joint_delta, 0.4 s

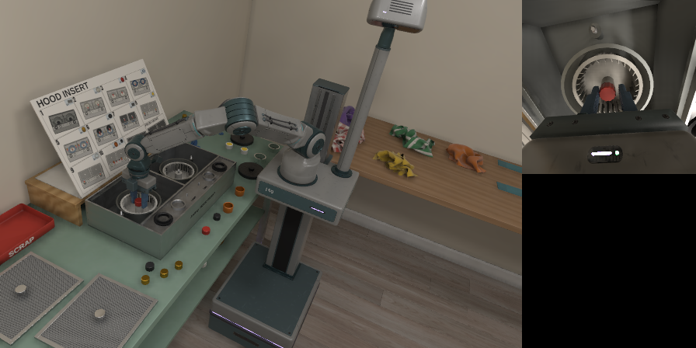R joints 22 60 -42 80 45 56 109, 482 -437 907, 1 1 -100, 6 100 1, 35. Torso joints 591. Base. Camera 1362 276 1834, -79 -26 -56, -41 90 16

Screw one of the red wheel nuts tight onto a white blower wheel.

R505496512499487497394499
